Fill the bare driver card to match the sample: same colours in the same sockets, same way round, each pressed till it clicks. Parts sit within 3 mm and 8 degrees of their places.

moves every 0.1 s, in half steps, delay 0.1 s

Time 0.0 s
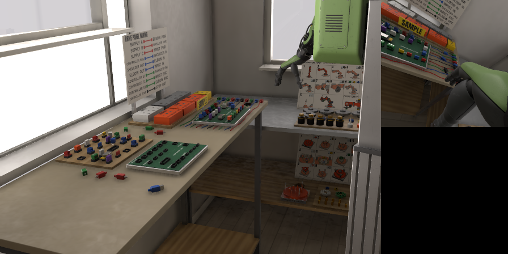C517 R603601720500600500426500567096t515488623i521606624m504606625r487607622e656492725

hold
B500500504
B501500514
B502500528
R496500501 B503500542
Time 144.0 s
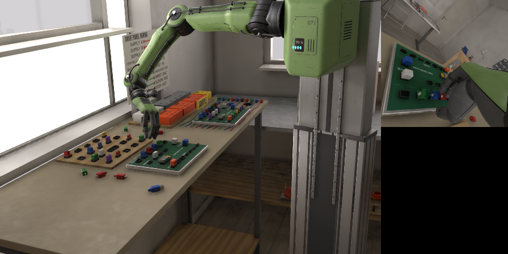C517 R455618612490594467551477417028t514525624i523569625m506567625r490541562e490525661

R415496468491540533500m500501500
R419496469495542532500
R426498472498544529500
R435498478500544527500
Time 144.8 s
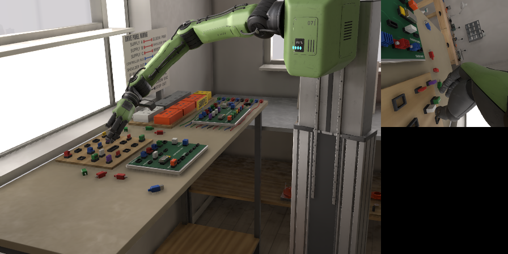C517 R424616603440578483505483402028t515525625i523569626m506569625r490540566e498539668

R466498495497548513500
R469498497494550510500
R467496497494550508500
R467496497493552504500
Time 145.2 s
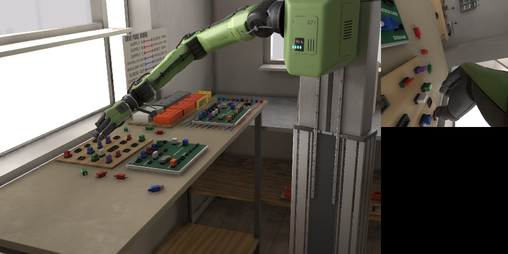C517 R416615603431573504473480406028t515525625i523569626m506569625r490540566e503550668

R466494495490552500500
R464494496489550498500
R462494496488550494500
R460494495488552492500
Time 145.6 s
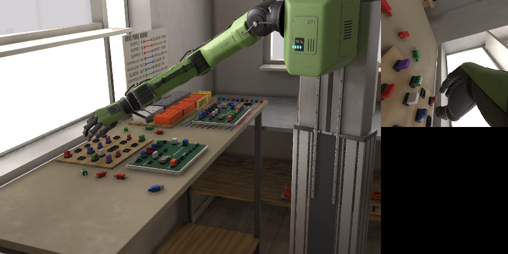C517 R410614603436573524442474423028t515525625i523569626m506569625r490540566e505565661

R456492494489550488500
R456492494488548484500
R456490496487548480500
R458490497488546476500
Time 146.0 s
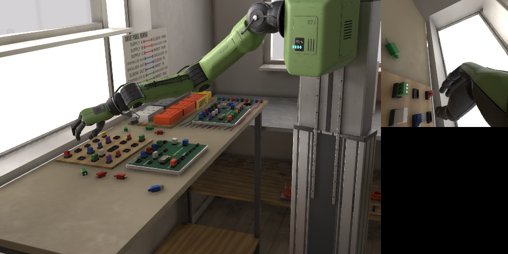C517 R402613602454581537417475451028t515525625i523569626m506569625r490540566e502576643

R463490498488544474500
R467492497488540472500
R471492498488534472500
R473492498486528474500
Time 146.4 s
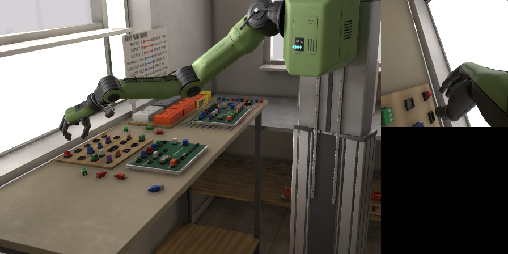C517 R395613601482590539402489481028t515525625i523569626m506569625r490540566e492573623

R473492498485522479500
R473494498484516485500
R475494499486510493500
R479496499489506498500
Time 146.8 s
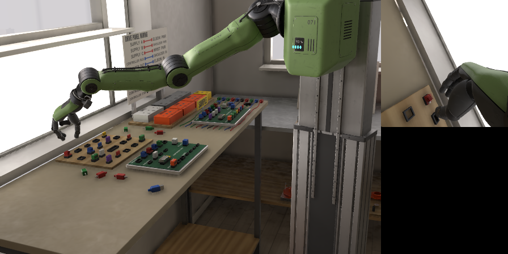C517 R390611600504595530400504498028t515525625i523569626m506569625r490540566e483561608

R484496500492504500500
R489498498494502501500
R492498500
R496500499498500500500
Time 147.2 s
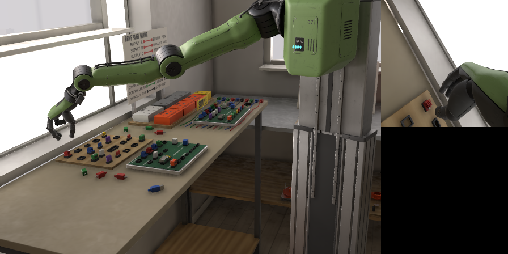C517 R387611599505597524400505501028t515525625i523569626m506569625r490540566e480553605

hold
hold
hold
hold
hold
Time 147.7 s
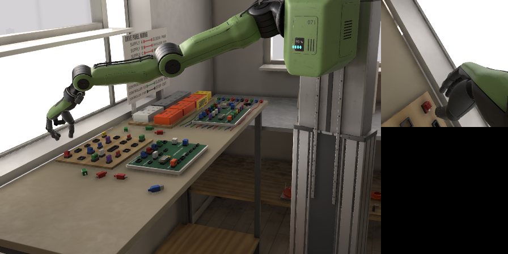C517 R386611599505597523400505501028t515525625i523569626m506569625r490540566e479552604

R502500500
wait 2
R500500500
hold
R500502500
R500510500e500518502
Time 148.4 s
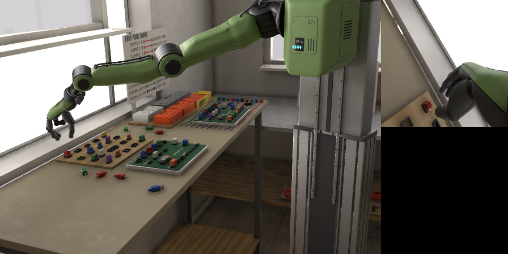C517 R386611599505597523400505501028t515525625i523569626m506569625r490540566e479552604

R500526500e500534502
R500542500e500548502
R500546500e500550502
R500546500e500548502
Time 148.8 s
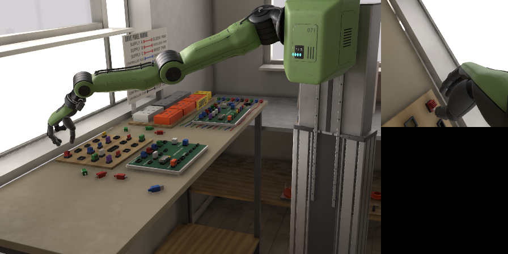C517 R386617599505597523400505501028t515525625i523569626m506569625r490540566e479558604

R500534500e500536500
R500516500e502516500
hold
hold
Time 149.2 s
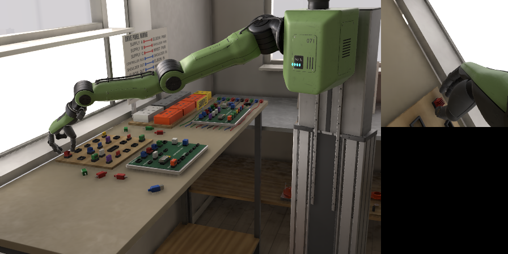C517 R386623599505597523400505501028t515525625i523569626m506569625r490540566e479565604

R502514498500498502500t500506500i500494500m500496501
R501526496500496502500
R502522498500496500500t500506500i500494500m500495500
R500508498t500505500i500494500m500494500
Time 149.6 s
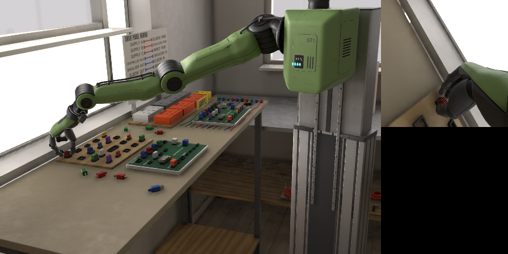C517 R386626599504597523400504499019t515530625i523564626m506565626r490540566e480565604

Rt500505500i500494500m500494500
Rt500505500i500494500m500494500
Rt500505499i500494499m500494499
Rt499500499i500494499m500499499
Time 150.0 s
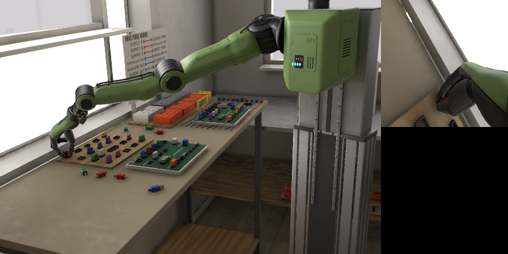C517 R386627599504597523400504499008t516535625i524557626m506560626r490540566e479565603

Rt500505498i500498499m500496498
Rt500512497i499497499m500493497r500500498
R500498500t501518495i499495498m499490496r500500497
R500490500t501517494i499494498m499489495r500500497e500490500
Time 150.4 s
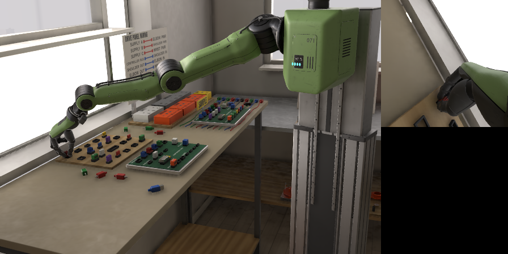C517 R386627599504597523400505499004t516537624i523552625m507560626r490540565e479565604

R500476500t500514495i499496498r500500497e500476500
R500458500t500510496i499499499m500489495r500500497e500464502
R502446500r500500497e500460502
R502448500r500500497e500456502
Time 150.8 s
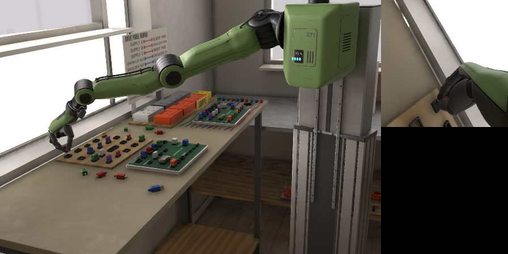C517 R386621599504597523400505499002t516538624i523551624m506560626r490540561e479561604

R502452500r500501497e500456500
R500454500e500454500
R500456500e500456500
R502466500t499511497m499490496r500501498e500456498
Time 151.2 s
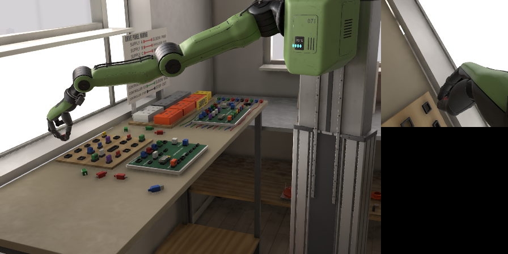C517 R386611599504597523400505499002t516538624i523551624m506560626r490541558e479551604

R502480500e500468498
hold
R500502500
hold
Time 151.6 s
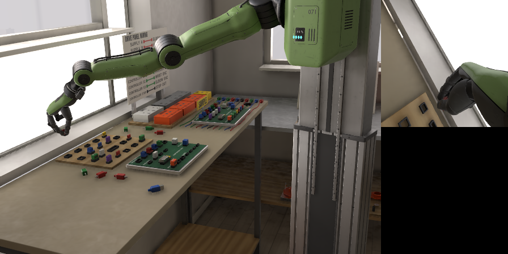C517 R387607599504597523400505499002t516538624i523551624m506560626r490542556e479545603

hold
hold
B494500506
B481500517
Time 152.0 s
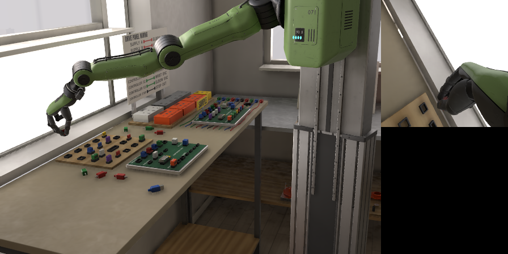C517 R386607599504597523400505499002t516538624i523551624m506560626r490542556e479545603

B465499530
R507494503 B452498540
R509490502 B444498547
B441498549
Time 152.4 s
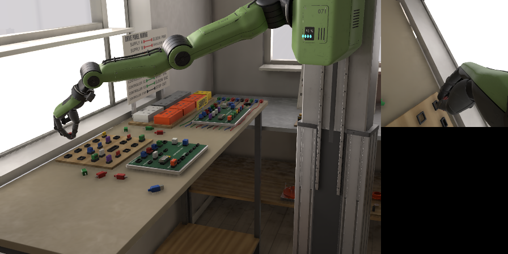C517 R397607590502597523401505489002t516538624i523551624m506560626r490542556e487545603

B444498548
Rt498510496m500489495r500501500 B451498542
B464499531
R498502498500500500500 B480500517
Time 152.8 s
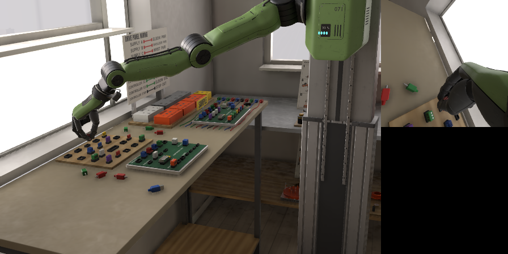C517 R413607581499597523403504477002t516538624i523551624m506560626r490543556e501545606

R496504499 B493500501
B500500482
R495504497 B501500462
R497500507 B501500446
